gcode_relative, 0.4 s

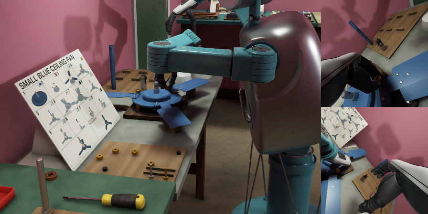R 468 -230 272, 0 0 -100, 97 26 0, 86, tips 15 -4 124, 21 97 125, 4 98 125. L 502 -87 80, 0 0 -100, -96 26 0, 11, tips 15 -34 124, 24 -60 125, 6 -60 125. Base. Camera 146 1512 616, 22 -91 -36, -97 -23 -2

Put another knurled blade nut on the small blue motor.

T1 G91 G1 X0.0 Y0.0 Z0.0 A0.0 B0.0 C0.0 S86.8
T2 G91 G1 X0.8 Y0.6 Z-0.8 A0.1 B0.6 C-30.2 S0.0
